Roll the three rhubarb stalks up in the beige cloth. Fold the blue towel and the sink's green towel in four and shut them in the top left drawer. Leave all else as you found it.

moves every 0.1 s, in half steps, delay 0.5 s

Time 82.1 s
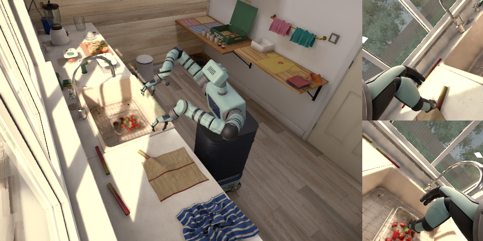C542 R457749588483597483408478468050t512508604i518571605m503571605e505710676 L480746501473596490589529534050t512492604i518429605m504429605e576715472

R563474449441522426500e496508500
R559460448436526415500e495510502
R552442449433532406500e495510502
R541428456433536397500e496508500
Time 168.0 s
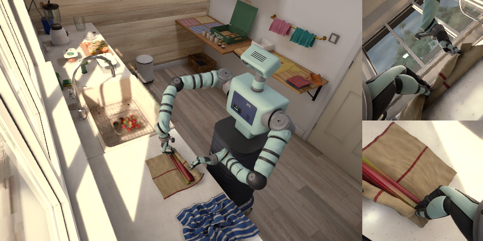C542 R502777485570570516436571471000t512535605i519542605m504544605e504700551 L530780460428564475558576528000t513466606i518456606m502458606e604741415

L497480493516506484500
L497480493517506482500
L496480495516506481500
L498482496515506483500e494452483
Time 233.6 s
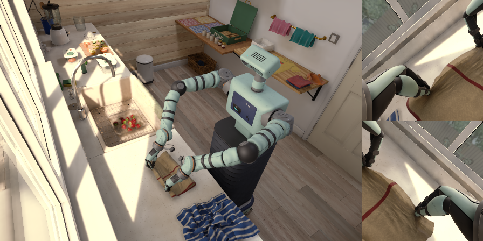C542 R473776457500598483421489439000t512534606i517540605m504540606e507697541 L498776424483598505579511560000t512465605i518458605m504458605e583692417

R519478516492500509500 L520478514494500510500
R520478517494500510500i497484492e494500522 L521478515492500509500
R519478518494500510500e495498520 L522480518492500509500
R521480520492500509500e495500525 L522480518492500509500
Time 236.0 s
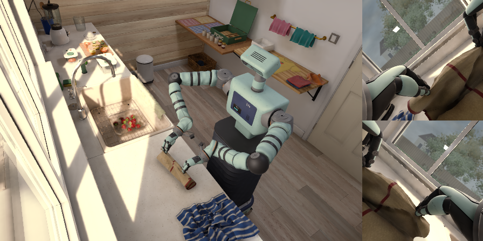C542 R492763474471587461430453446000t513534606i518541605m504540606e502702567 L518762441455587483570547554000t512465605i518458605m504458605e592699408

Rt502518494i499489495m501495497
Rt502520493i498488495m501494497
Rt501516495i498491496m501495498
Rt501516495
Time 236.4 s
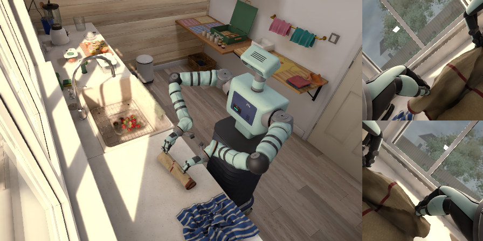C542 R493763474472587461430453446000t512535606i518542605m503540606e502702567 L518762441455587483570547554000t512465605i518458605m504458605e592699408

hold
Rt502518494i498491496
Rt503519494i499489496m501494497
Rt503521492i499487494
Rt503523491i500486494m501493496
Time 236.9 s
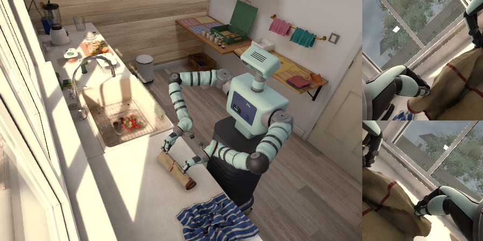C542 R492763474472587461430453446000t513535606i520540605m503540606e502702567 L518762441455587483570547554000t512465605i518458605m504458605e592699408

Rt504526490i499486493m500492495
Rt502524491i498487494m500493496
Rt502517494i499491496m500495497
Rt501516495i498491496
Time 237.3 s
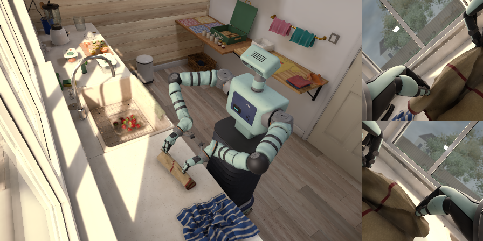C542 R493763474472587460430453446000t511535606i516541605m504540606e502702567 L518762441455587483570547554000t512465605i518458605m504458605e592699408

hold
hold
hold
hold
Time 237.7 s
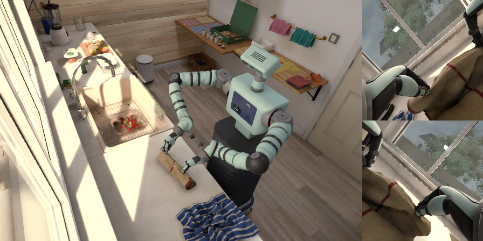C542 R492763474472587461430453446000t513535606i519541605m503540606e502702567 L518762441455587483570547554000t512465605i518458605m504458605e592699408

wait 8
R508500507499500502500 L509500505499500502500
R514504511498500503500 L516504512498500503500e507528497
R519506516497500505500 L520508514495500504500e509538496
R520506517495500504500 L521508515494500506500e507538500
R521508515495500504500t501517495i499490496 L523508516497500505500e507536500
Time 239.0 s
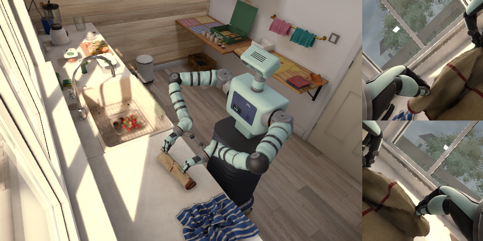C542 R492763474472587461430453446000t513535606i518542605m504541606e502702567 L518762441455587483570547554000t512465605i518458605m504458605e592699408

R520510517497500505500t502519494i499488495m500494497 L523510516497500505500e510538499
R520508517497500505500t502521492i498487494m500493496 L520510514497500505500e508538502
R520508514497500505500t501519494i497489496m500494497 L520510514497500505500e510538503
R518512513498500503500t500516495i495492497m500495498 L520512514497500505500e511538502
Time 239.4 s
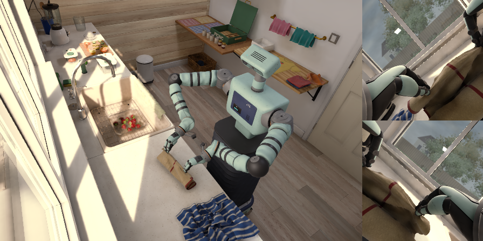C542 R496764476469586458431450447000t513535606i518542605m504541606e502705569 L521764443452585480569551552000t512465605i518458605m504458605e594706407

R518512513498500503500 L516510512e510534503
R518514513496500502500 L516512512496500502500e512536503
R516516512496500502500 L516514512e511534504
R514516511 L515516509499500502500e511532504
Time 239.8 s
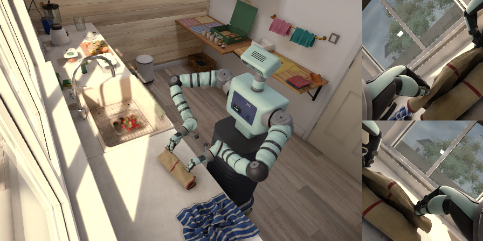C542 R500767480466583456433446449000t513535606i521541605m504541606e502710571 L525767446449583479567554551000t512465605i518458605m504458605e596715407

R513516510499500502500 L514518508499500502500e513530505
R510516506 L512518507e512528507
R510516506 L510516506499500502500e510524506
R508516507t501517494i497491496m500495497 L507516504e509522505
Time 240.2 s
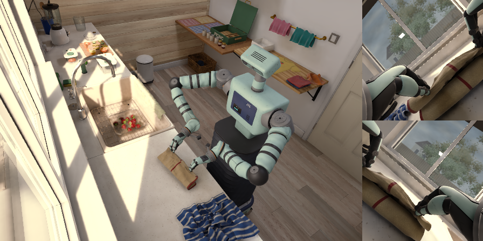C542 R503771482464582454434443450000t513535606i520541605m504540606e503714573 L529770449447582477566556550000t512465605i518458605m504458605e599723408

R504516505t501516495 L505516503501500498500e510520503
R502518504501500498500 L503518502e510518503
R502516504504500498500t501518494i497490496 L503516502502500497500e508516502
R503514502505500496500t502520493i497488495m501494497 L503514502502500497500e508514502
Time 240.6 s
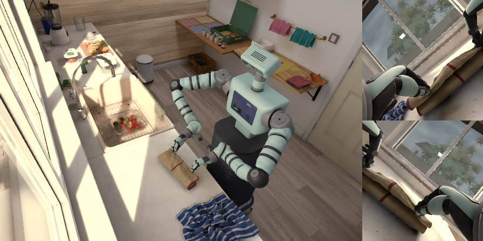C542 R506775484464581454435443450000t513535606i520541605m504540606e504718573 L531775451447581476565557550000t512465605i518458605m504458605e601729409

R502514501t502522492i497487494m501493496 L503514502504500498500e508512502
R501510503502500497500t503524491i498486493m501492496 L503512502504500498500e510510503
R502508504t504526489i498484492m500491495 L504510500e510512503
R503504502t503527489 L503504499e504506500
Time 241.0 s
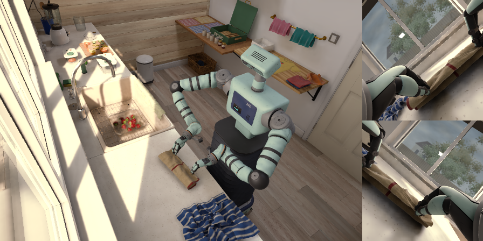C542 R506779484465582455434444449000t513536606i519542605m503541606e505720573 L531779451448582477566556550000t512465605i518458605m504458605e603734410

Le500502500
hold
hold
Rt502523491i497485493m498491495
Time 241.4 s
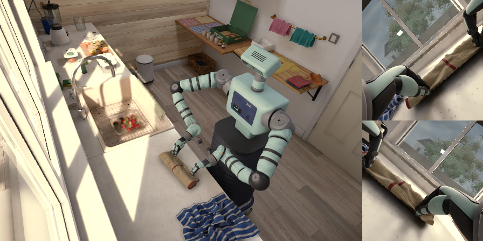C542 R506783484467584456433447448000t512536605i518542605m505541606e505721572 L532783451450584479567553552000t512465605i518458605m504458605e606736411

Rt501517494i498489495m498493496
Rt501515495i498490496m498494497
Rt501517494i497489495m499493496 L503496502501500498500
R505498503502500497500t501515495i496492497m499494497 L507498504502500497500
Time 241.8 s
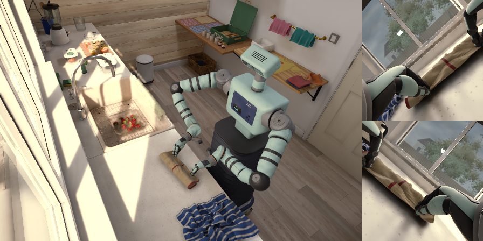C542 R506783484467584457433447448000t513536605i519542605m506542607e505721572 L531783451449584479567553552000t512465605i518458605m504458605e606737411

R509500508505500496500 L510498506502500497500
R511500509505500496500t502517494i499491496m500493496 L512498507503500495500
R513498510503500495500t503519493i499489495m501492496 L512500507503500495500
R511498509503500495500t503521492i499488494 L512500507503500495500
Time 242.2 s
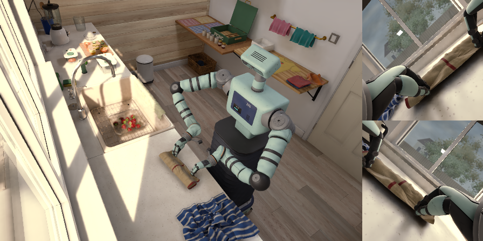C542 R506783484467584457433447448000t512536606i519541605m504542607e505721572 L532783451450584479567553552000t512465605i518458605m504458605e606737411

R508500507505500496500t504523491i499486494m501491495e498492496 L510498506
R504498505t504525490i500485493m501490495e499494495 L506498501501500498500
Rt504526489e499498497
hold
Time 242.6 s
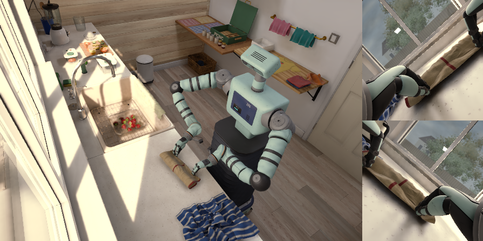C542 R509783486470586459431451447000t511536605i517541605m503542607e505721573 L534783453453586481569549553000t512464605i518458605m504458605e607737411

Ri498486493
hold
Rt503522491i498488494m500491495
Rt503519493i498491496m500493496 Lt503477490i498515493m500506497
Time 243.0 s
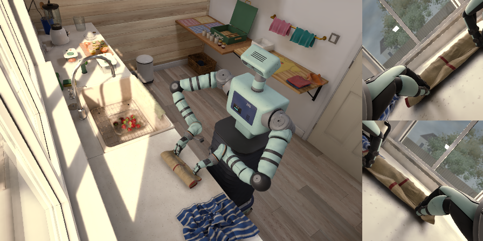C542 R510784487472587461430453446000t512536605i518539605m504542607e505720572 L535784454455587483570547554000t512464605i518458605m504458605e607738411

Rt502508497i499499499m499500498 L503496502t502489495i499506497m499499499
R503496502t501492500i501513502m498512499 L503496502501500498500t501507499i500491500m499487500
Rt502484499i502518501m499518499 Lt500518499i500483500m500485500
R503496502501500498500t502482498i501520500m500517499 Lt501521500i500480500m500484500
Rt501486499i500512499 L503496502t500515500i500487500
Ri500507499m500504500 L503496502503500499500t500506500m500495500
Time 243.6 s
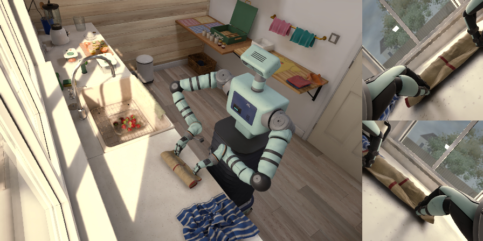C542 R509784487472588461430453446000t512536606i516541605m505542607e505720572 L535784454455587482570547554000t513464605i518458606m504458605e607738411

R502496501501500498500t500498500
R503496502 L503496502501500498500
R503496502
R503496502501500498500 L503496502501500498500
